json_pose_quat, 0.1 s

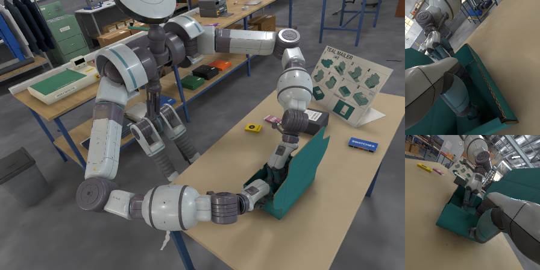R 696 -134 851, 9 37 -93, 17 91 38, 1, tips 22 43 152, 24 71 153, 8 56 79. L 679 19 823, 17 -2 -98, 5 100 -2, 53, tips 20 -5 153, 22 -102 155, 9 -55 93. Base. Camera 1049 -662 1673, -61 52 -60, 73 67 -17
{"right": {"position": [0.696, -0.134, 0.851], "rotation": [0.026, 0.091, 0.977, 0.192], "gripper": 0.001, "thumb": [0.022, 0.043, 0.152], "index": [0.024, 0.071, 0.153], "middle": [0.008, 0.056, 0.079]}, "left": {"position": [0.679, 0.019, 0.823], "rotation": [0.087, 0.026, 0.996, -0.010], "gripper": 0.053, "thumb": [0.020, -0.005, 0.153], "index": [0.022, -0.102, 0.155], "middle": [0.009, -0.055, 0.093]}, "base": [0.000, 0.000, 0.000]}

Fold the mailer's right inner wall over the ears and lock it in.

{"right": {"position": [0.697, -0.132, 0.842], "rotation": [0.023, 0.087, 0.976, 0.199], "gripper": 0.000, "thumb": [0.024, 0.062, 0.145], "index": [0.027, 0.057, 0.148]}, "left": {"position": [0.678, 0.022, 0.804], "rotation": [0.081, 0.027, 0.996, -0.010], "gripper": 0.057, "thumb": [0.024, -0.003, 0.153], "index": [0.022, -0.105, 0.155]}}
